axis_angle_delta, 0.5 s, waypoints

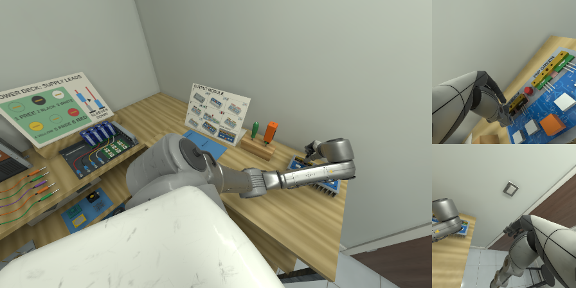R 560 -48 405, 0 0 -100, 100 0 0, 104, tips 9 -10 133, 25 112 135, 7 113 135, -11 113 131. L 724 288 82, -13 32 -94, -90 -44 -3, 0, tips 18 -40 122, 19 -62 124, 7 -47 79, -11 -44 70. Base. Head 63 45. Camera 94 72 659, 32 63 -70, 89 -46 0

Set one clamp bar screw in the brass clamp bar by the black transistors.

right position: 0.0 0.0 0.0
left position: 0.0 0.1 -0.6; rotation: 0.74 0.65 -0.17 0.4; thumb: 0.0 0.0 -0.1; index: 0.0 0.0 -0.1; middle: 0.0 -0.1 0.0; ring: 0.0 0.0 0.0
base: 0.0 0.0 0.0
